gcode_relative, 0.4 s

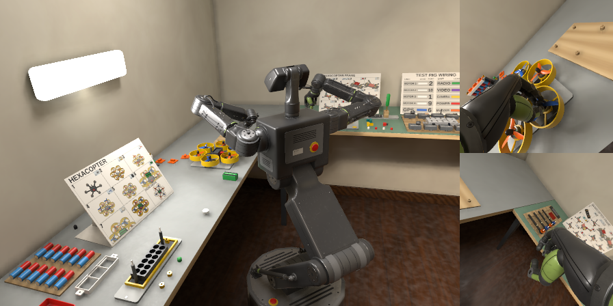R 399 -394 1009, 1 0 -100, 94 -34 1, 11, tips 17 29 106, 18 65 108, 6 44 74, -10 40 66, -21 39 59. L 457 74 883, 5 3 -100, -84 -54 -6, 7, tips 15 -33 125, 24 -56 126, 6 -54 125, -10 -40 66, -21 -39 60. Base. Camera -1120 821 1590, 84 -38 -39, -44 -90 -8

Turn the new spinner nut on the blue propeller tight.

T1 G91 G1 X-0.3 Y0.3 Z0.2 A0.0 B0.0 C0.0 S10.5
T2 G91 G1 X-1.4 Y0.5 Z0.5 A0.1 B0.1 C-47.2 S0.0
T2 M100 (thumb) 1.5 -11.0 -3.2
T2 M100 (index) -1.2 6.2 -2.2
T2 M100 (middle) 0.0 5.1 -2.3
T2 M100 (ring) 0.2 -0.3 -4.9
T2 M100 (little) 0.5 -0.1 -3.4
